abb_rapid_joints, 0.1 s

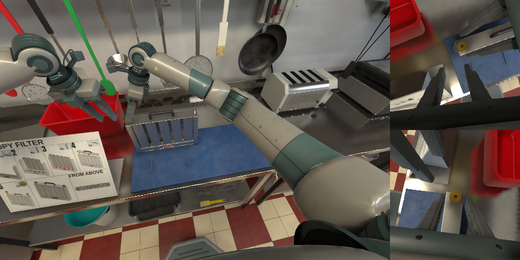R joints 71 2 -60 77 -106 88 -23, 652 161 262, 0 45 -90, 100 -1 0, 46. L joints 88 49 -78 115 85 -88 54, 600 221 308, 21 -14 -97, -21 -97 10, 42. Torso joints 873. Base. Head -12 49. Camera 134 -13 710, 64 -13 -75, -20 -98 0
T_ROB_R: MoveAbsJ [71.4,2.5,-60.0,77.4,-105.8,88.0,-23.1], vmax, fine, tool0;
T_ROB_R: g_MoveTo 45.5;
T_ROB_L: MoveAbsJ [87.8,49.4,-77.6,115.0,85.2,-87.6,54.0], vmax, fine, tool0;
T_ROB_L: g_MoveTo 42.2;
Set_torso [872.8];
Set_base [0.0,0.0,0.0];
Set_head [-11.5,48.8];

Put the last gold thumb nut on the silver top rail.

T_ROB_R: MoveAbsJ [72.7,7.8,-58.9,82.1,-102.6,91.9,-24.0], vmax, fine, tool0;
T_ROB_R: g_MoveTo 47.0;
T_ROB_L: MoveAbsJ [88.3,44.7,-78.7,110.3,85.3,-91.1,66.4], vmax, fine, tool0;
Set_head [-11.4,48.7];
